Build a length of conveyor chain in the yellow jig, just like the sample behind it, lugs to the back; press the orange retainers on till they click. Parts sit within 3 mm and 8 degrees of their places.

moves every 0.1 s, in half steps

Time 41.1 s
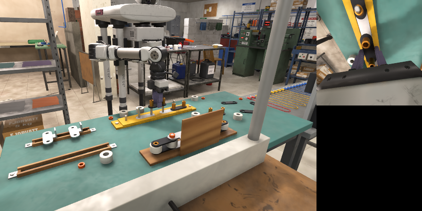C522 R498586457500600500550500414032e421530504

R500544500
R500542500
R500532500
R500520500
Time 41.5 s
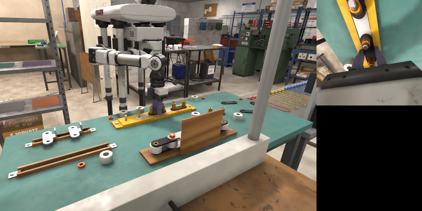C522 R498594457500600500550500414032e421534504

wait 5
R500502500500500500515
hold
hold
hold
hold
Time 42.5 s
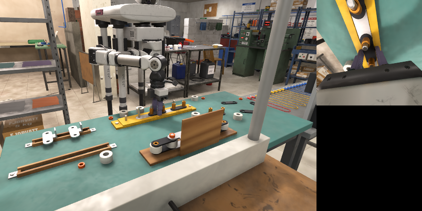C522 R498594457500600500550500414035e421535504

hold
R499494502
R499482502
R500458500
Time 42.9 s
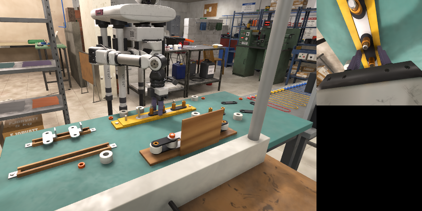C522 R498592458500600500550500414047e421534504

R500432500500502500500
R513424501500506500500
R531434504500510500500
R557456508500512500500
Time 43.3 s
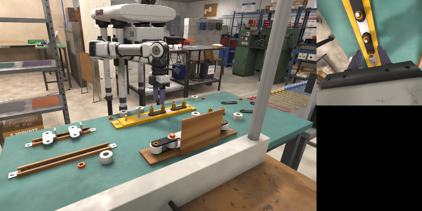C522 R501578458500600499547499412047e423526503

R581480509500514500500
R597496511500514500500
R605502512500516500500
R605502512500516500500
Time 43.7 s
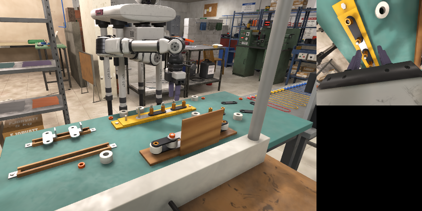C522 R520576460500600500537500407047e436522493

R605502512500514500500
R605502512500514500500
R605502512501514498500
R605502512501514498500
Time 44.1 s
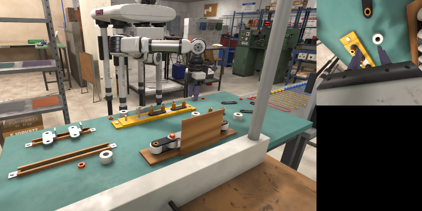C522 R542576462499600500527500404047e455520483

R605504512498514499500
R601508512498512499500
R595516510498512499500
R576520509500512500500
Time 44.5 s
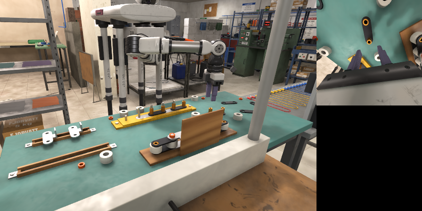C522 R564578465499600500517500402047e475520478

R550520505501510498500
R525514501
hold
hold
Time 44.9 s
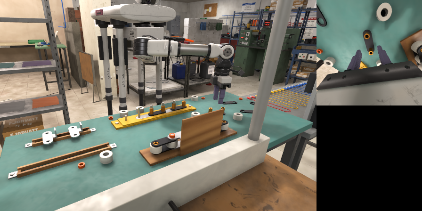C522 R571581465500600500513500401047e482521477

hold
hold
hold
R500510500
R502524501500502500500
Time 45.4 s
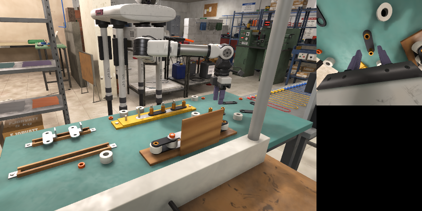C522 R571583465500600500513500401047e482522477

R500544500
R500558500
R500558500
R500550500
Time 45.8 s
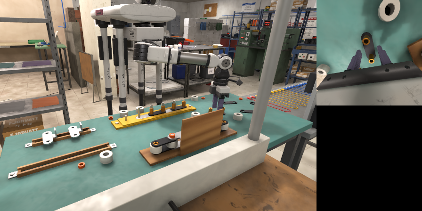C522 R571594465500600500512500401047e482527476

R500536500
R499524502
hold
R500502500
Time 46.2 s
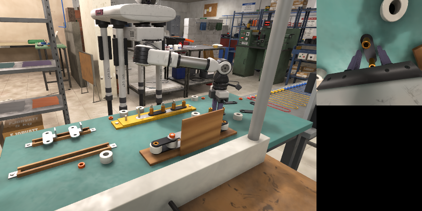C522 R571598466500600500512500401047e482529475

R501500498500500500460
R500500500500500500460
R500500500500500500460
R500500500500500500460
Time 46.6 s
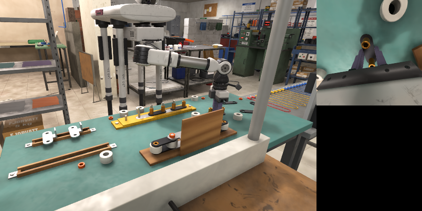C522 R571598466500600500512500401032e482529475

R500500500500500500469
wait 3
R500488500
R500470500e499492502
R496440499500498500500
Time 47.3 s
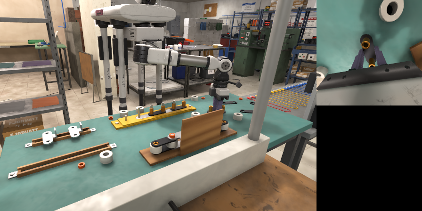C522 R571594466500600500512500401032e482528476

R490418498500496500500
R471418493500492500500
R449434488499488502500
R421460481499488502500
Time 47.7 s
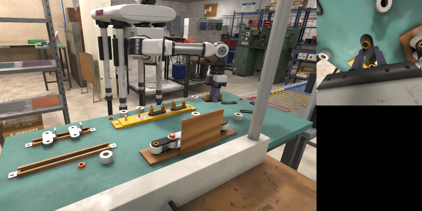C522 R565580464500600500518500402032e476521478

R406480477500488500500
R397494476502488501500
R396498476502488501500
R396500474500490500500
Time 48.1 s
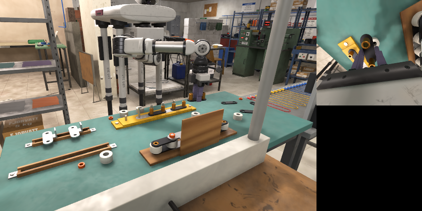C522 R544577459500600500526500404032e457521482

R396498474500490500500
R396498476500490500500
R397498476499490502500
R397500476501490503500
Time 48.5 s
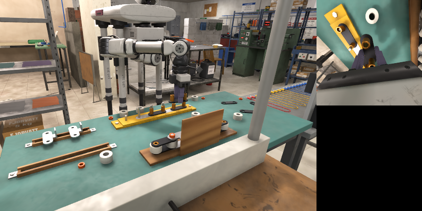C522 R519577453500600499534499406032e440523491

R396500474502488501500
R396498474500488500500
R396498474500490500500
R396498476499490502500
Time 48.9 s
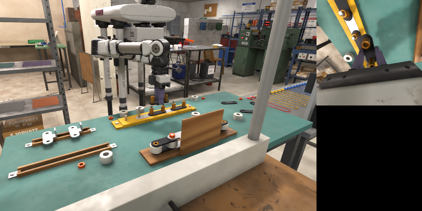C522 R497577448500600500542500409032e426525500

R396498476499490502500
R400500475500490500500
R406500477500492500500
R425504483500492500500
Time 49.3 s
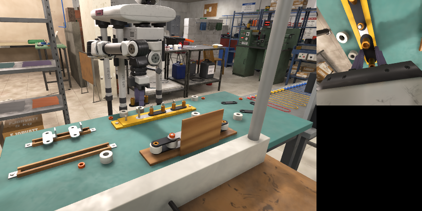C522 R476577443500600500548500412032e418527509

R447506487499494502500
R473508493
R488506497
R496504499
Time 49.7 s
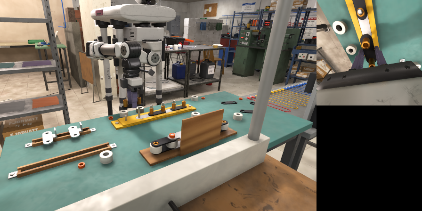C522 R471579442499600500550500413032e415529512

hold
hold
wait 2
R500506500501500498500
R500516500501500496500
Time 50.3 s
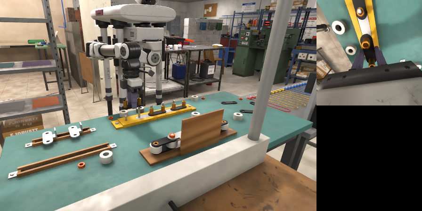C522 R471580442500600500550500413032e415529512

R500520500
R500520500
R500526500
R500536500
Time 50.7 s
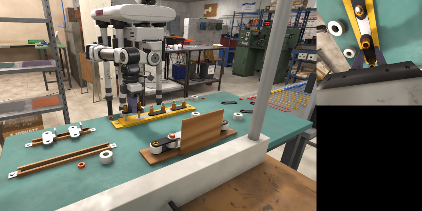C522 R471586442501600500550500413032e415532512

R500544500
R500544500
R500534500
R500520500
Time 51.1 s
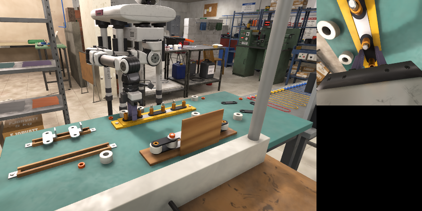C522 R471594442501600500550500413032e414536512

R500508500
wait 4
R500500500500500500500
hold
hold
hold
R500500500500500500515
hold
hold
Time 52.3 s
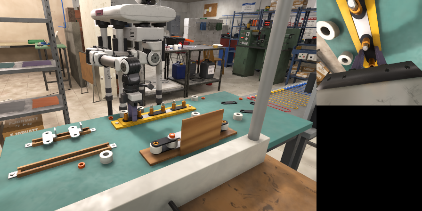C522 R471594442500600500550500413032e414536512

hold
hold
hold
R500496500
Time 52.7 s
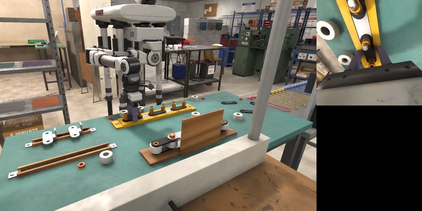C522 R471594442500600500550500413047e414536512

R500486500
R500468500
R502444501500496500500
R499432502500490500500
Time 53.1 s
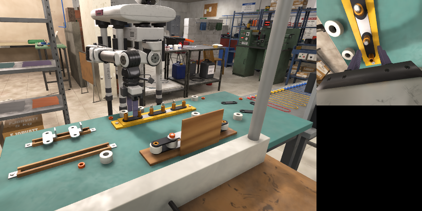C522 R471586442500600500552500414047e415533512

R496440505500478500500
R492456510502468501508
R487470516502464501500
R480482522500466500500
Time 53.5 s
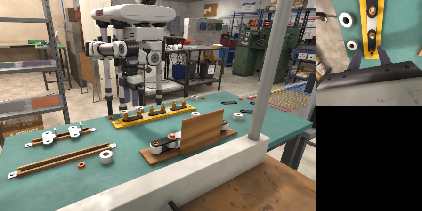C522 R469577444500600501567500426047e414529514

R473494530500466500500
R468504537500464500500
R467510539500464500500
R470514538500466500500
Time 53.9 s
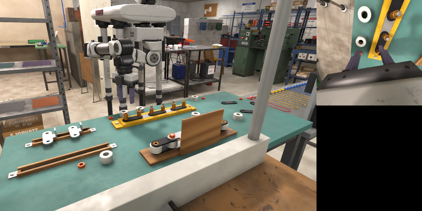C522 R462578452500600500586500449055e409531522

R475518531502468501500
R478518523502472501500
R485514516502480501500
R492510510500490500500
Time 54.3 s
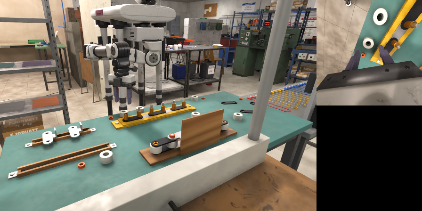C522 R459581456500600501594500465055e406534528

R499504504500496500500
hold
R500500500
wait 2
R500508500
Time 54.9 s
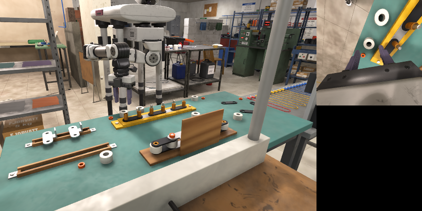C522 R458581457500600501594500466055e405534528

R499520502
R499540502
R499552502497500501500
R499554502
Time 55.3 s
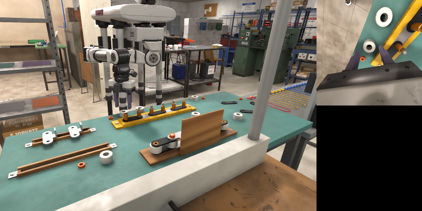C522 R458587457500600501594500466055e405538529

R499546502
R500532500
R500520500
hold
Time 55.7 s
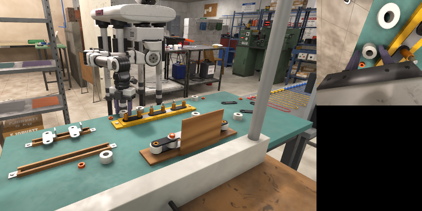C522 R458596457500600500594500466055e404541529

R500502500
R500500500500500500460
R500500500500500500460
R500500500500500500460
hold
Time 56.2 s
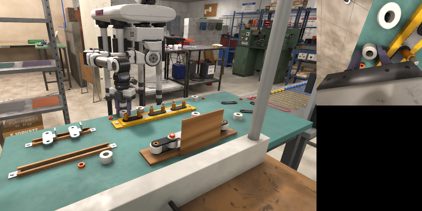C522 R458596457500600500594500466040e404541529

R500500500500500500460
hold
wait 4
R502488501
R502472501
